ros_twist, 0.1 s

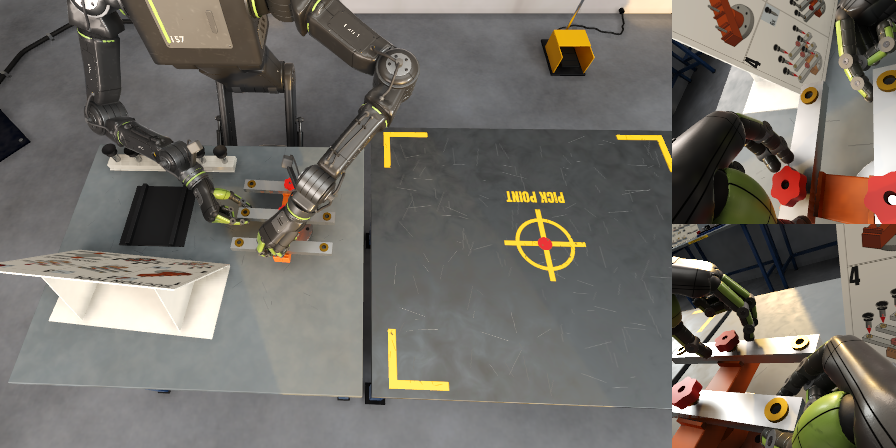R 431 107 81, 2 84 -54, 100 -3 -1, 14, tips 15 26 124, 15 64 125, 6 45 62, -10 43 56, -22 42 51. L 517 212 101, 0 0 -100, -53 85 0, 48, tips 15 -15 124, 23 -78 125, 6 -79 126, -10 -41 65, -22 -39 58. Base. Camera 897 385 965, -45 -4 -89, -5 100 -3

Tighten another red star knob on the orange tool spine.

right_twist: {linear: {x: 0.000, y: 0.000, z: 0.000}, angular: {x: 0.00, y: 0.00, z: 0.00}}
right_gripper: {position: 0.000}
right_thumb: {thumb_x: 0.000, thumb_y: 0.000, thumb_z: 0.000}
right_index: {index_x: 0.000, index_y: 0.000, index_z: 0.000}
right_middle: {middle_x: 0.000, middle_y: 0.000, middle_z: 0.000}
right_ring: {ring_x: 0.000, ring_y: 0.000, ring_z: 0.000}
right_little: {little_x: 0.000, little_y: 0.000, little_z: 0.000}
left_twist: {linear: {x: -0.005, y: -0.007, z: -0.010}, angular: {x: -0.01, y: 0.00, z: 1.27}}
left_gripper: {position: 0.049}
left_thumb: {thumb_x: 0.000, thumb_y: 0.000, thumb_z: 0.000}
left_index: {index_x: 0.000, index_y: 0.000, index_z: 0.000}
left_middle: {middle_x: 0.000, middle_y: 0.000, middle_z: 0.000}
left_ring: {ring_x: 0.000, ring_y: 0.000, ring_z: 0.000}
left_little: {little_x: 0.000, little_y: 0.000, little_z: 0.000}
cmd_vel: {linear: {x: 0.000, y: 0.000}, angular: {z: 0.00}}
